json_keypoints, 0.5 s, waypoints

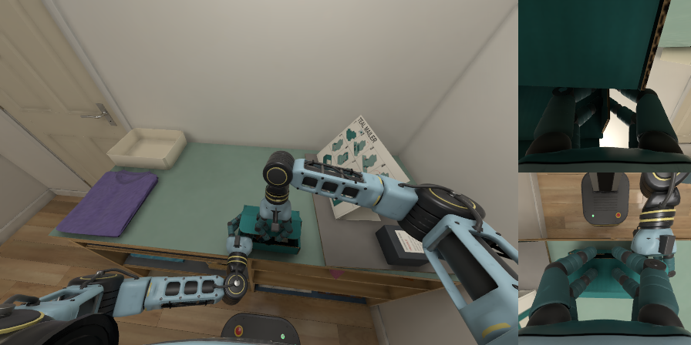R 360 -12 197, -25 0 -97, 1 100 0, 19, tips 19 -18 131, 19 17 131, -19 18 132, -19 -19 132. L 438 97 107, 99 5 -12, -6 100 -7, 0, tips 19 9 130, 19 -4 128, -19 -8 129, -19 6 128. Base. Camera 133 8 694, 68 6 -73, 9 -100 0
{"right": {"points": [390.1, -12.3, 313.0, 360.0, -31.6, 196.7, 360.2, 7.6, 196.8], "thumb": [18.7, -18.0, 130.8], "index": [18.6, 17.4, 130.6], "middle": [-18.6, 18.1, 131.7], "ring": [-18.6, -18.8, 131.5]}, "left": {"points": [318.8, 90.8, 121.5, 437.2, 107.0, 106.5, 438.4, 87.1, 107.9], "thumb": [18.6, 9.1, 129.8], "index": [18.6, -4.3, 127.8], "middle": [-18.6, -7.9, 129.3], "ring": [-18.6, 5.7, 127.5]}, "base": [0.0, 0.0, 0.000]}

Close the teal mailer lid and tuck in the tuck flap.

{"right": {"points": [390.3, -12.9, 313.3, 359.4, -32.6, 197.3, 359.7, 6.4, 197.2], "thumb": [18.7, -18.1, 130.8], "index": [18.6, 17.1, 130.5], "middle": [-18.6, 21.1, 132.6], "ring": [-18.6, -17.9, 130.5]}, "left": {"points": [317.3, 90.7, 122.3, 435.7, 105.9, 106.8, 436.8, 85.9, 108.3], "thumb": [18.7, 10.2, 129.8], "index": [18.6, -5.3, 127.8], "middle": [-18.6, -8.9, 129.3], "ring": [-18.6, 6.8, 127.6]}, "base": [0.0, -0.2, 0.000]}
